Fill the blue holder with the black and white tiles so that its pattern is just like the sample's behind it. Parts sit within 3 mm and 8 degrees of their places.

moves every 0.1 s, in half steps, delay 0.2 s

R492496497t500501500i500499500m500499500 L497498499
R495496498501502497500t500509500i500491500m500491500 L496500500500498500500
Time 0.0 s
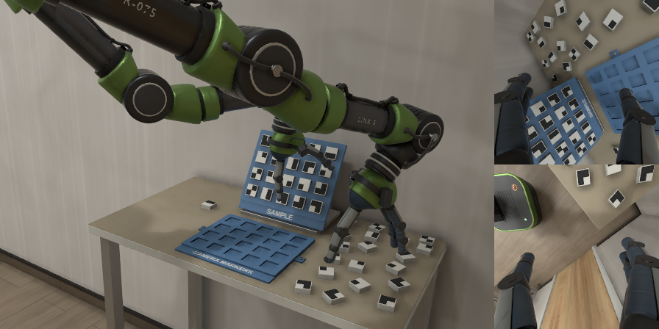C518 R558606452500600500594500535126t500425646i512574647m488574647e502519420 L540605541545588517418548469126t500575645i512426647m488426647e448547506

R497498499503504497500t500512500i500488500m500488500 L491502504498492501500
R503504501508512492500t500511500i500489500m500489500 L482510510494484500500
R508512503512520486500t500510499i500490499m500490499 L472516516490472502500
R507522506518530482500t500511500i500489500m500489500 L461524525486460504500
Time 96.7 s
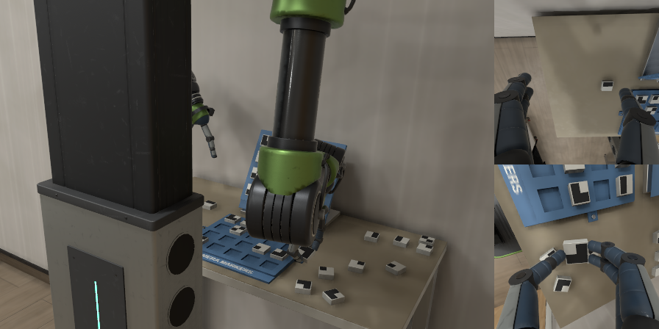C518 R537637508509594532568471567031t500475645i512524646m488524646e516572420 L464617640500600499577500437126t500575645i512426647m488426647e439551566

R422506547473600533500
R424508547470600528500
R424508547471602519500
R425512544475602513500
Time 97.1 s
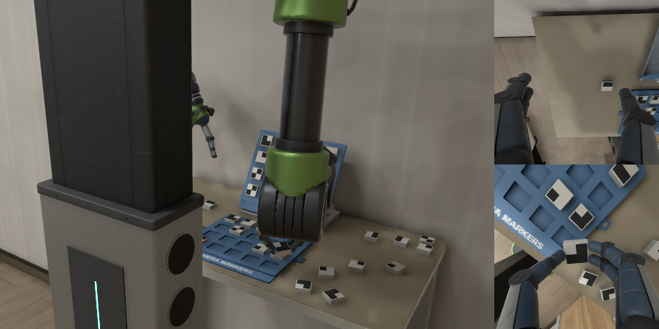C518 R524638516502599517598494520031t500475645i512524646m488524646e520574425 L464617640500600499577500437126t500575645i512426647m488426647e439551566

R430518540482594508500
R440524533489582505500
R458528524495558504500
R476528514499536503500
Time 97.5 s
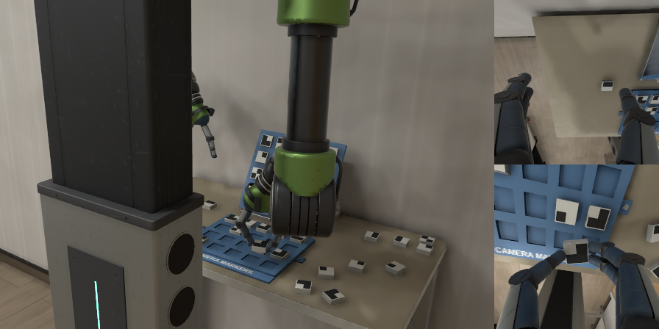C518 R512640523501600501594499465031t500475645i512524646m488524646e524575430 L464617640500600499577500437126t500575645i512426647m488426647e439551566

R489522505
hold
hold
hold
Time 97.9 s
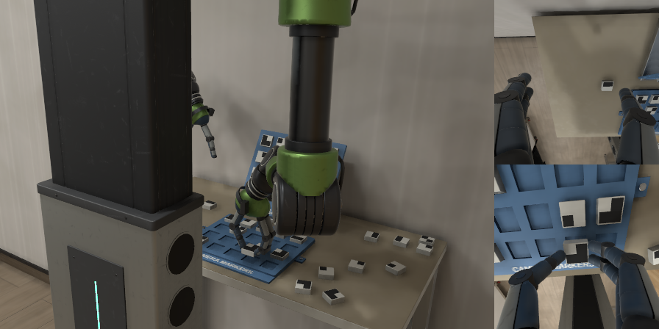C518 R507645526500600499584499446031t500475645i512524646m488524646e525575431 L464617640500600499577500437126t500575645i512426647m488426647e439551566

hold
R501508497503502501500
R501516497
R500522496503500501500
R501520497
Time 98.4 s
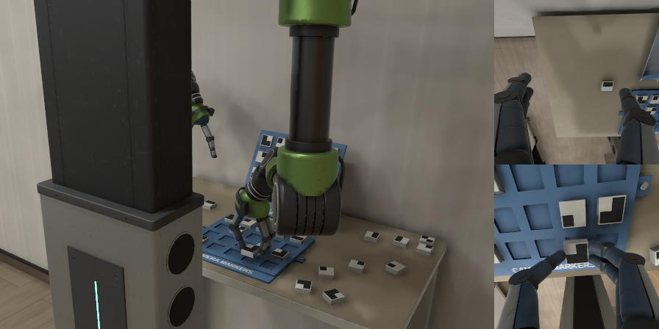C518 R507645526500600500584500446031t500475645i512524646m488524646e525575431 L464617640500600499577500437126t500575645i512426647m488426647e439551566

R499516498
R499510498t500506498i500495499m500495499
R499506498t500502500i500498500m500498500
Rt500499500i500501500m500501500
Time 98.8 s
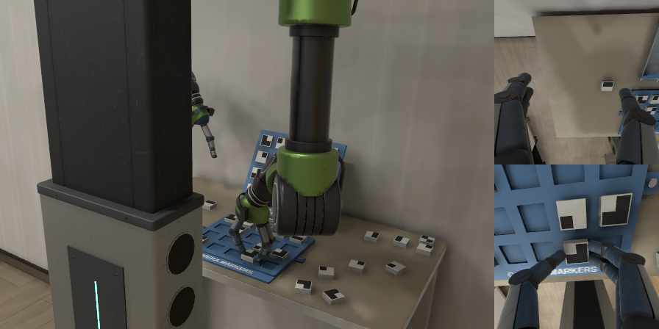C518 R508648526500600500584501446031t500475645i512524646m488524646e525575431 L464617640500600499577500437126t500575645i512426647m488426647e439551566

Rt500498500i500502500m500502500
Rt500498500i500502500m500502500
Rm500502500
hold
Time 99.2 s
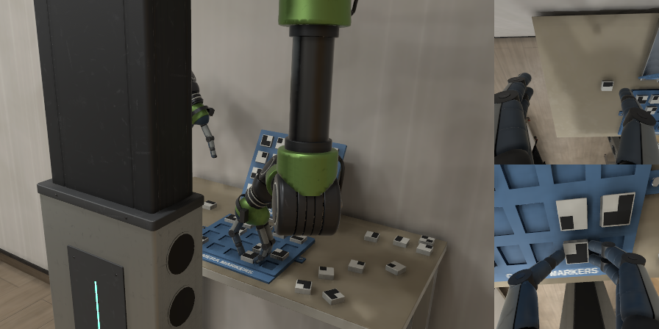C518 R507649526500600500584501446034t500474645i512525646m488525646e525575431 L464617640500600499577500437126t500575645i512426647m488426647e439551566

Ri500502500
hold
Rm500502500
hold
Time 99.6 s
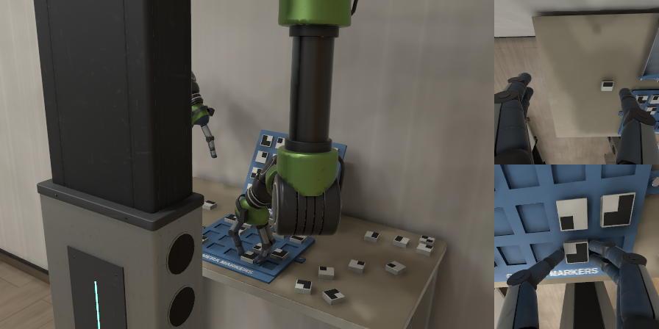C518 R507649526500600501584501446036t500473645i512527646m488526646e525575431 L464617640500600499577500437126t500575645i512426647m488426647e439551566

hold
R501492497
R501480497
R501464497
R502456495t500499500
R518458480500492500500
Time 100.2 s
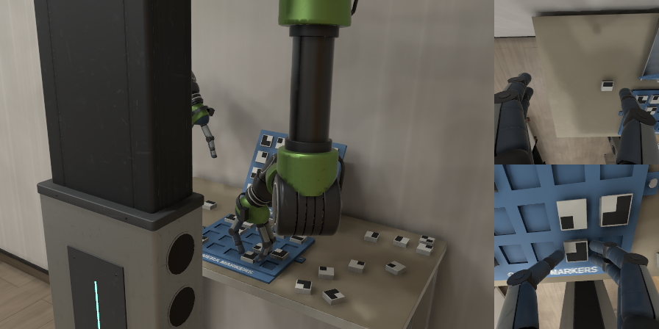C518 R507648526500600501584501446038t500473645i512527646m488528646e525575431 L464617640500600499577500437126t500575645i512426647m488426647e439551566

R538466460499482498500t500497500i500502500m500502500
R566480436499472498500
R586490415499464498500
R601498399500464500500t500499500
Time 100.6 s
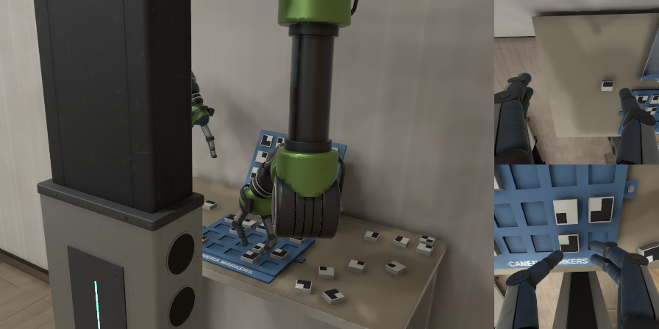C518 R511641522500600501587500451040t500471645i512528646m488529646e525574428 L464617640500600499577500437126t500575645i512426647m488426647e439551566

R605502393500464500500
R597508401498472501500
R582514416497480499500
R558520441497488497500
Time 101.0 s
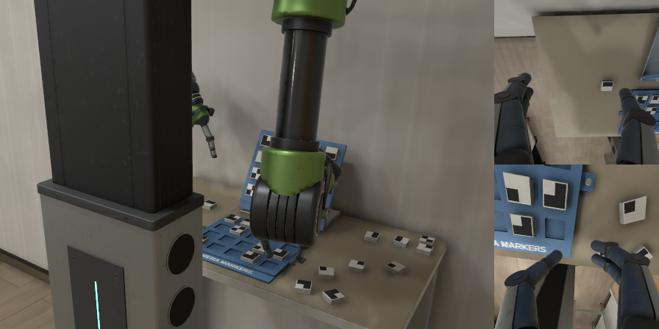C518 R528641506499600501595501470043t500470645i512529646m488530646e517572420 L464617640500600499577500437126t500575645i512426647m488426647e439551566

R535522464
R518518480
hold
R502502495500500500500
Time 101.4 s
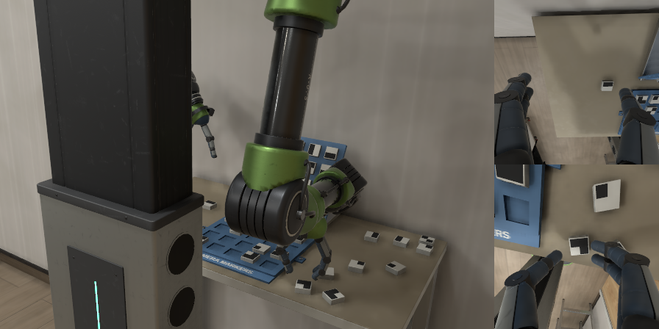C518 R537644497500600500597500477043t500470645i512529646m488530646e510571420 L464617640500600499577500437126t500575645i512426647m488426647e439551566

hold
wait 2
R502516499
R502532499500498500500
R502540499
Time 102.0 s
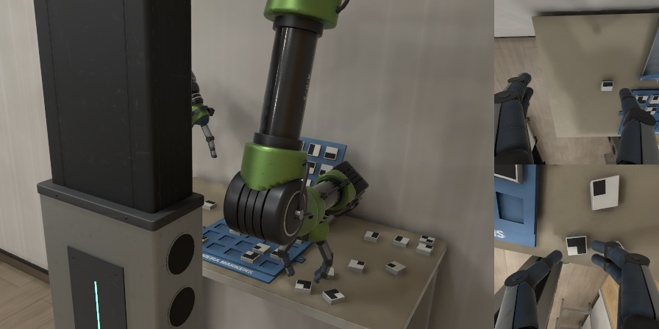C518 R537644496500600500597500477043t500470645i512529646m488530646e509571420 L464617640500600499577500437126t500575645i512426647m488426647e439551566

R502536499
R499522498
hold
R499502498
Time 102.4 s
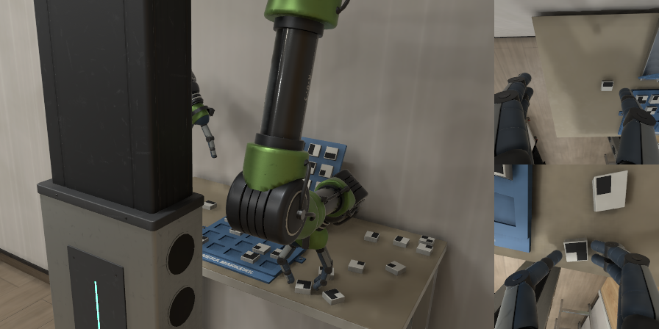C518 R538650496500600500597500478043t500470645i512529646m488530646e510572422 L464617640500600499577500437126t500575645i512426647m488426647e439551566

Rt500504500i500497500m500497500
Rt500507500i500494500m500493500
Rt500503500i500498500m500498500
Rt500502500i500498500m500498500
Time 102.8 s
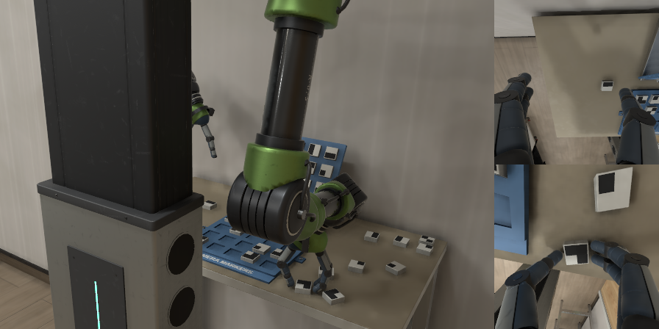C518 R538651496500600500597500478040t500471645i512528646m488528646e510572422 L464617640500600499577500437126t500575645i512426647m488426647e439551566

Rt500499500i500496500m500501500
hold
Ri500499500
Rt500504499m500498500
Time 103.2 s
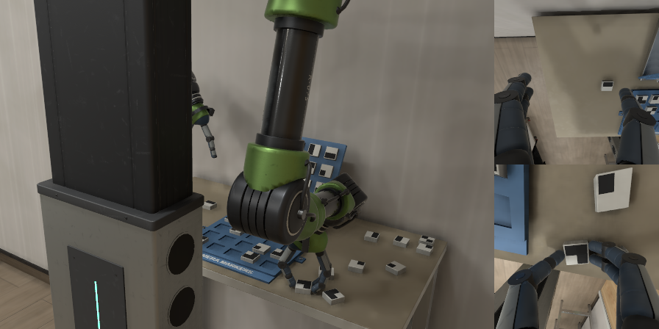C518 R538651496500600500597500478035t500473645i512525646m488526646e510572422 L464617640500600499577500437126t500575645i512426647m488426647e439551566

Rt500508498i500498499m500495499
Rt500510498i500495499m500494499
Rt500508498i500493498
R501490497m500493498
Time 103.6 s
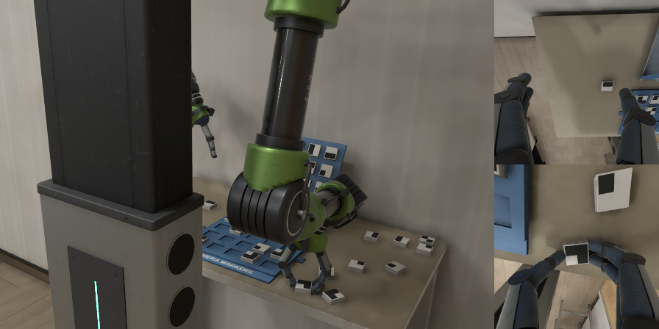C518 R538651496500600500597500478032t500475645i512525646m488525646e510572422 L464617640500600499577500437126t500575645i512426647m488426647e439551566

R501480497i500492498
R501466497
R498458501m500494499
R485456515500506500500
